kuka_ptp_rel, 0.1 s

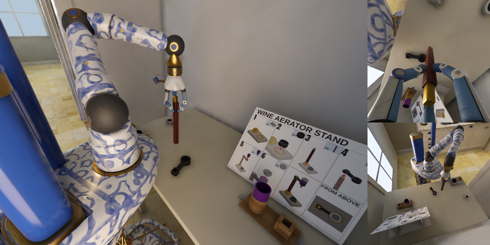R joints -69 51 -105 131 51 75 -38, 358 -38 256, -1 1 -100, 92 -39 -1, 18, tips 0 -14 147, 15 9 148, -16 9 148. Torso joints 591. Base. Camera -198 -397 562, 76 43 -50, 50 -87 1

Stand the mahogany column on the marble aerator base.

PTP_REL {A1 -0.17, A2 0.01, A3 -0.17, A4 0.12, A5 -0.03, A6 0.00, A7 -0.02}
GRIP(3.3)
SET_base({forward -5.7, left 13.8, turn_left -0.01})
